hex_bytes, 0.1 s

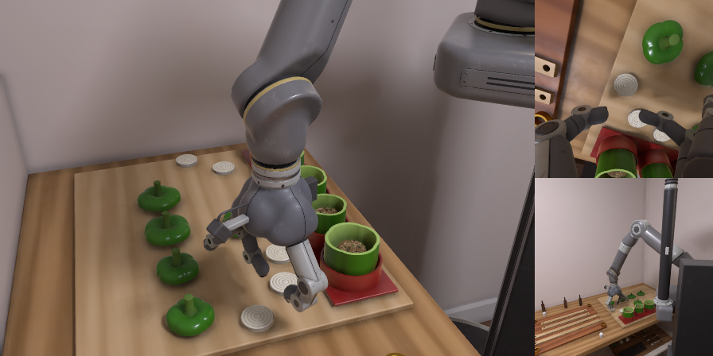R 9 505 576, 0 100 1, -61 -1 80, 45, tips 0 -36 158, 30 125 157, 0 33 160, -30 125 157. Base. Camera 569, 0 50 87, 100 1 0

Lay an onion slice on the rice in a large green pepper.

8707FB8317FC8148A9B2A800800800800800800800800800800800800800800800
